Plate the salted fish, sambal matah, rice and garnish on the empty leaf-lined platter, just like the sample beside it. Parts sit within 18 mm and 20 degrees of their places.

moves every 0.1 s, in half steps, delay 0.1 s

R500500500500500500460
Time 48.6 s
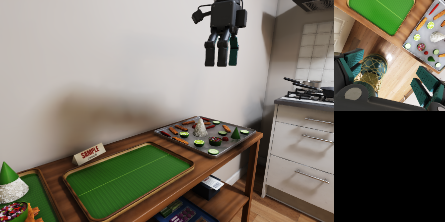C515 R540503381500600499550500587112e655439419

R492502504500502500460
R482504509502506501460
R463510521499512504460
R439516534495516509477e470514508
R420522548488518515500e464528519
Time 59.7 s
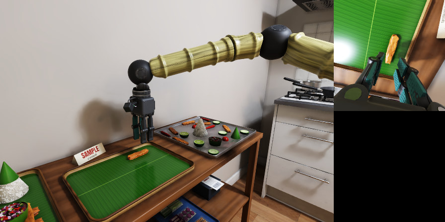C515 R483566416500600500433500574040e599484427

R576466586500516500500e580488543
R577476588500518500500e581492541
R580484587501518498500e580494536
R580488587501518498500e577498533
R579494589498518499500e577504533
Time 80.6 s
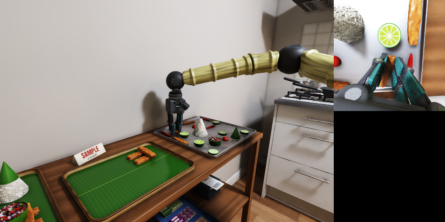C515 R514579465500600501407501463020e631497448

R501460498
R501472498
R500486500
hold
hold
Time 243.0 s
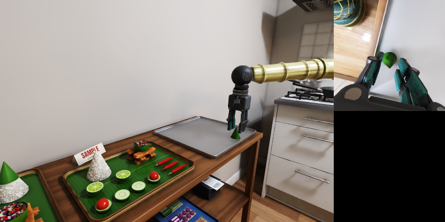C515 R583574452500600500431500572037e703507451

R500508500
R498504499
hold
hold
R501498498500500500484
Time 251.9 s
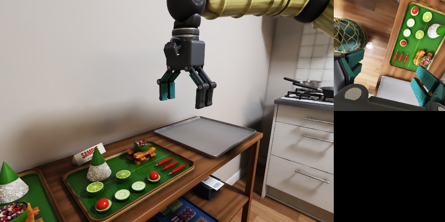C515 R514526369500600500431500573110e622454421

hold
hold
hold
hold
hold
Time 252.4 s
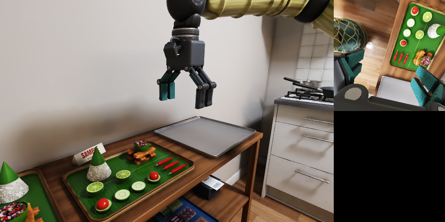C515 R514526369500600500431500573110e622454421

done
